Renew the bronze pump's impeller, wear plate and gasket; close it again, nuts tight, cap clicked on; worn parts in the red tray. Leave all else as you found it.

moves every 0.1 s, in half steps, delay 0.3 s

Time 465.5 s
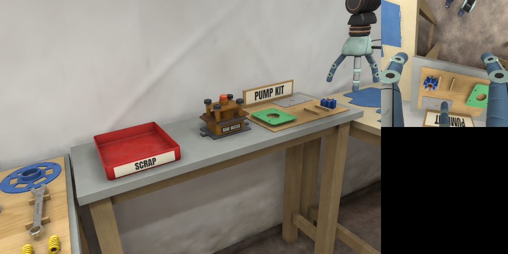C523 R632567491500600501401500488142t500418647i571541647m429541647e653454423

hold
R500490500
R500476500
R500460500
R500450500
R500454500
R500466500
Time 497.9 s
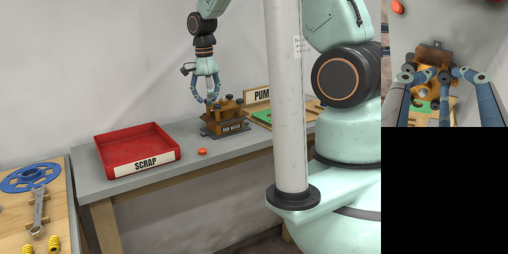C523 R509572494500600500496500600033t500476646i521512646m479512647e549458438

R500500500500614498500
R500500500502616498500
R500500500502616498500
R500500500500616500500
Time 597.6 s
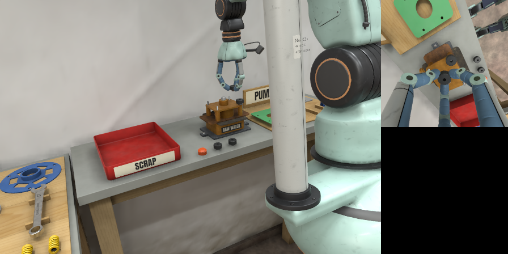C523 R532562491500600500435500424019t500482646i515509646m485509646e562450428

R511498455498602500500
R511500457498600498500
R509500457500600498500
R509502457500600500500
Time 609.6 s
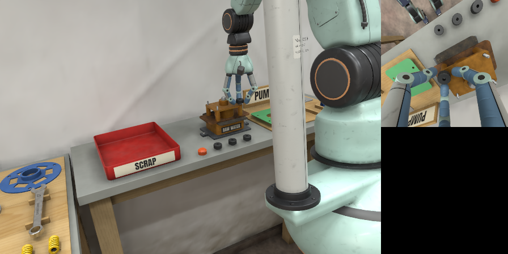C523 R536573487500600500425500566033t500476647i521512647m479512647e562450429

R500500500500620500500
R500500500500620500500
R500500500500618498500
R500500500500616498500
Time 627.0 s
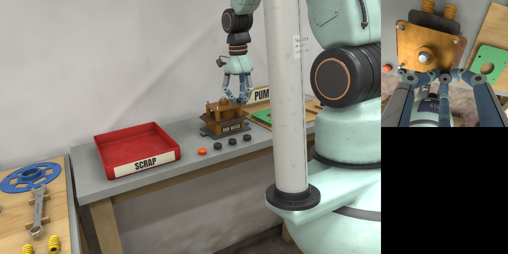C523 R536572487500600500597500524021t500482647i516511647m484508647e561450429

R498498500500382502500
R498498500500380500500
R498498500500382500500
R498498500500380502500
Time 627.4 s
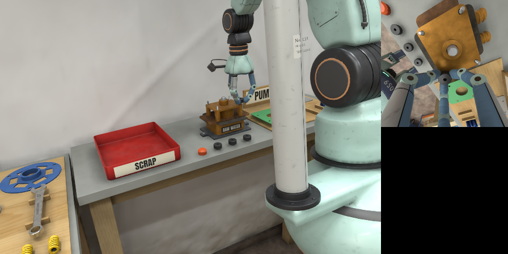C523 R536573487500600500543500590019t500483646i515511646m484508647e562450429

R498498500500382502500
R498498500500382502500i477485485m527489484
R498498500500382500500
R498498500500384500500
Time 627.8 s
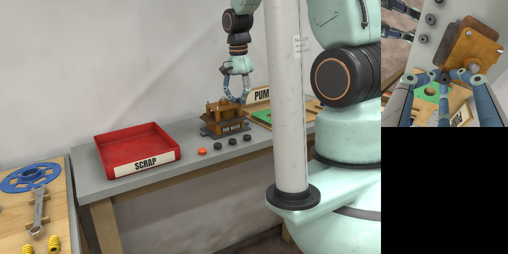C523 R536572487500600500456500590019t500483646i514510646m484507647e562450429

R498498498500382502500
R498500498498382502500
R498498498500382500500
R498498498500380500500
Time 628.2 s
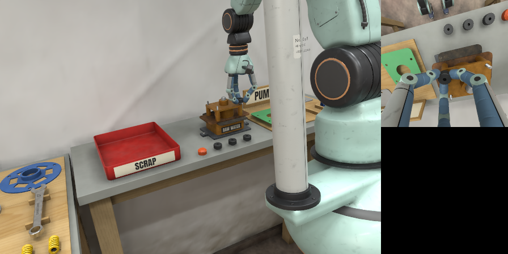C523 R536572487500600500403500523019t500482646i515510646m484507647e561450429

R498500498500382500500
R498498498500382500500
R498498498500382502500
R500500498498388502500
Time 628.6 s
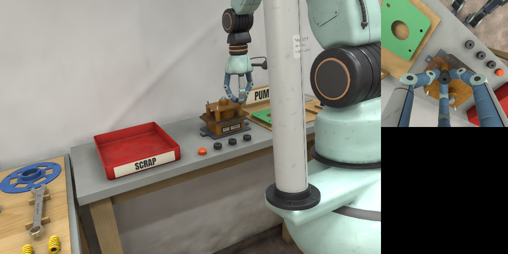C523 R536572487500600500421500438019t500482646i515510646m485507647e561450429

R500500498500410500500
R500498498500442500500
R500498498500470500500
hold
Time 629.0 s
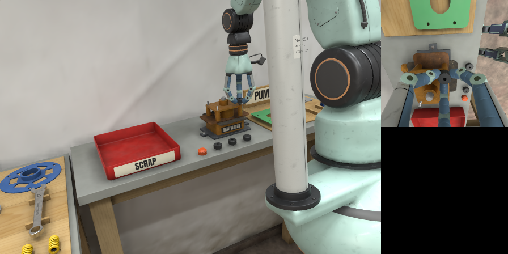C523 R536572487500600500496500400019t500482646i516509647m485508647e561450430

hold
R500500500500506500500t500514493i481490489m520492488
R500500500500512500500t500505498i493496497m507497497
R500498498500532500500t500499500i501501500m499500500
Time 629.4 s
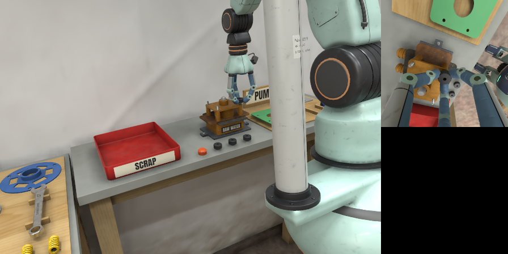C523 R536572487500600500524500403019t500482646i516509647m485508647e561450429

R500500498500556500500t500497500i502502500m497501500
R500500500500584500500t500495500i503503500m495502500
R500500500500606498500t500494500i504503500m493504500
R500500500500616498500t500495500i503502500m495503500
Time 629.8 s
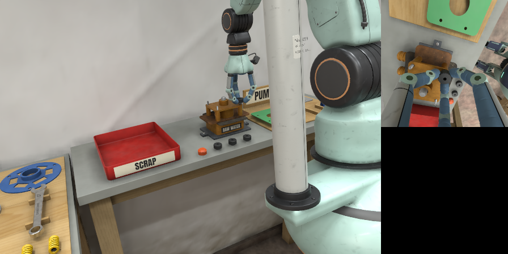C523 R536572487500600500512500401021t500481646i517509647m485509647e561450429

R500500500500616500500t500499500
R500500500500616500500m500501500
R500500500500616498500
R500500500500616498500
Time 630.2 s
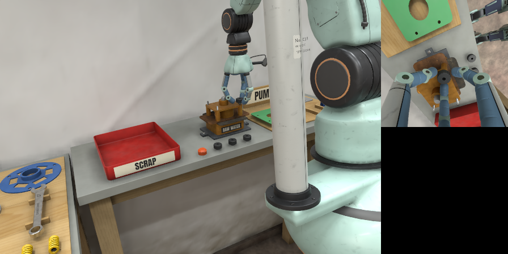C523 R536572487500600500443500418033t500475647i521512647m479512647e561450429

R500500500500614500500
R500500500500614500500
R500500500500614500500
R500500500500616500500
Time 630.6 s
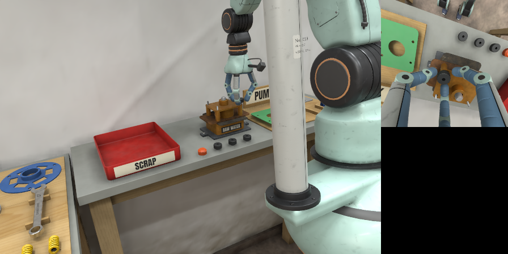C523 R536572487500600500400500491033t500476646i521513647m479512647e561450429

R500500500500618500500
R500500500500616498500
R500500500500614498500
R500500500500616500500
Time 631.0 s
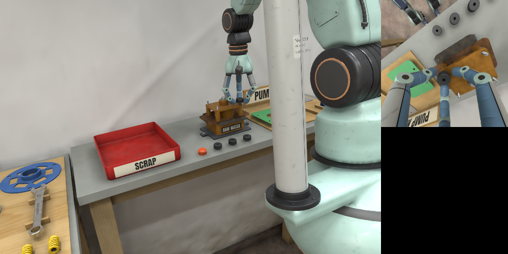C523 R536572487500600500429500570033t500476646i521513647m479513647e562450429

R500500500500614500500
R500500500500614500500
R500500500500618500500
R500500500500618498500
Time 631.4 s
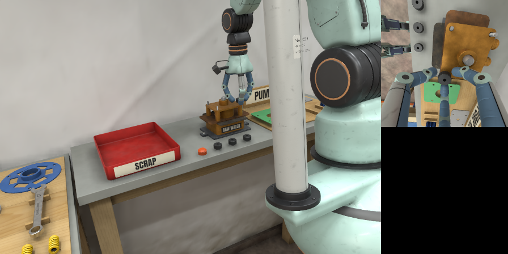C523 R536572487500600500509500600033t500476646i521512647m479513647e562450429

R500500500500616498500
R500500500500614500500
R500500500500616500500
R500500500500614498500
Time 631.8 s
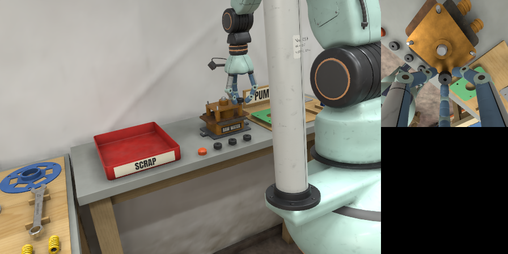C523 R536572487500600500582500557033t500476646i521512647m479513647e561450429

R500500500500612498500
R500500500500588500500
R500500500500558500500
R500500500500528498500
